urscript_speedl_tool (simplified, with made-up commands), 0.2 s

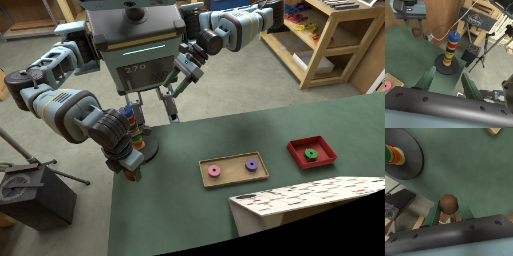R -203 566 321, 0 100 0, 84 0 -54, 38. L -94 469 605, -68 61 -41, -51 1 86, 62. Camera 709, -2 75 66, 100 3 0

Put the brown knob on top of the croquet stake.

right: speedl(in_tool([0.049, -0.044, -0.083, 0.04, 0.01, -0.68]), a=5)
right: rq_move(190)
left: speedl(in_tool([0.000, 0.000, 0.000, 0.00, 0.00, 0.00]), a=5)
left: rq_move(111)
